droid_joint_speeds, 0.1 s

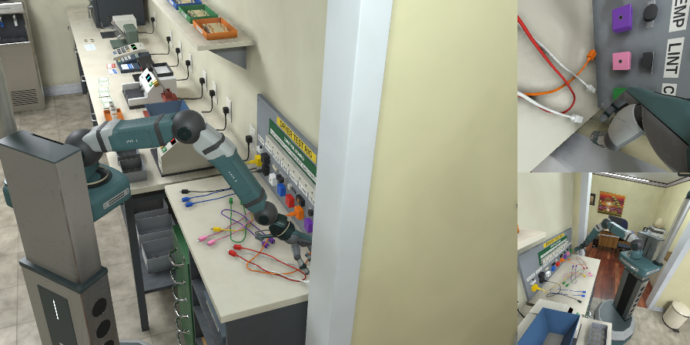R joints 68 68 79 -14 -60, 306 -662 887, -34 -55 -76, 91 -40 -12, 12, tips 15 28 124, 15 66 125, 6 44 74. Torso joints 769. Base. Camera -946 -1194 2007, 75 44 -50, 50 -86 0

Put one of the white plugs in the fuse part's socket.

[-0.01, 0.01, 0.01, 0.03, -0.40, 0.87, 0.000, 0.000, 0.000, 0.000, 0.000, 0.000, 0.000, 0.000, 0.000, 0.000, 0.000, 0.000, 0.00]
